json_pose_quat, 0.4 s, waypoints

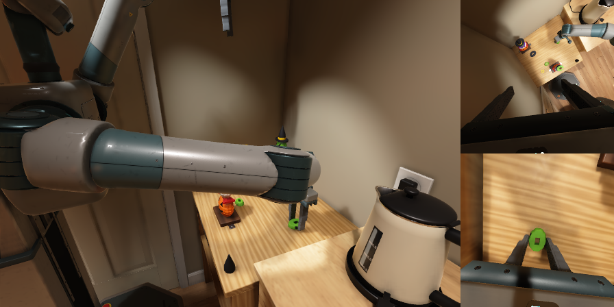R 726 -167 21, 1 0 -100, 4 100 0, 46. L 613 180 713, 6 -3 -100, -48 -88 0, 128. Base. Camera 253 -659 577, 36 85 -38, 92 -40 -3
{"right": {"position": [0.726, -0.167, 0.021], "rotation": [0.003, 0.022, 1.000, 0.001], "gripper": 0.046}, "left": {"position": [0.613, 0.180, 0.713], "rotation": [0.009, 0.968, -0.247, 0.034], "gripper": 0.128}, "base": [0.000, 0.000, 0.000]}

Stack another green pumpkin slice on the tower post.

{"right": {"position": [0.682, -0.135, 0.140], "rotation": [0.006, 0.219, 0.976, 0.001], "gripper": 0.040}, "left": {"position": [0.612, 0.180, 0.713]}}
